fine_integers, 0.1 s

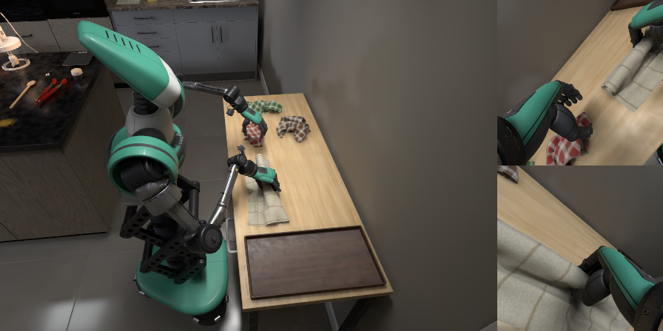R 444 1 886, 17 0 -99, 99 -2 17, 18, tips 12 18 123, 22 52 126, 5 51 126, -12 59 121, -28 88 110. L 404 259 969, -1 -1 -100, -95 31 1, 60, tips 15 -9 124, 21 -84 125, 4 -85 125, -13 -85 121, -28 -87 110. Base. Camera 268 -848 1863, 7 71 -70, 99 -10 0
44424,50,88624,21487,21140,1831,1827,1169,1797,12350,2151,5192,12590,510,5057,12633,-1248,5898,12069,-2797,8789,10967,40369,25917,96923,18337,-25344,25,5998,1505,-935,12423,2075,-8405,12530,389,-8461,12500,-1273,-8462,12130,-2754,-8736,10951,0,0,0

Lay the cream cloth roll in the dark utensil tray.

44551,-100,89085,21635,21287,1539,310,1786,5134,11446,1873,3290,11699,515,3937,12075,-1248,5698,12069,-2792,8901,10962,40443,25913,96907,18334,-25341,15,5972,1549,-933,12444,2123,-8408,12597,393,-8467,12496,-1269,-8467,12126,-2743,-8735,10951,0,-3,0
